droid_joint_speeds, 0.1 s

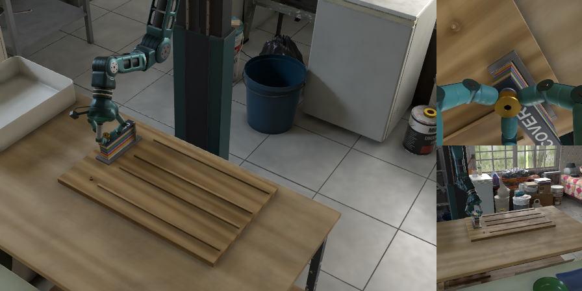R joints 3 18 92 16 -73 156, 539 6 105, 0 0 -100, -93 -37 0, 26, tips 0 -23 136, 18 10 136, -17 10 136. Torso joints 800. Base. Camera 1698 1014 1326, -69 -35 -64, -48 88 3

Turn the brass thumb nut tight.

[0.23, 0.35, -0.56, 1.03, -1.00, -2.11, 0.81, 0.000, -0.011, 0.002, 0.000, 0.000, 0.000, 0.000, 0.000, 0.000, 0.000, 0.000, 0.000, 0.00]
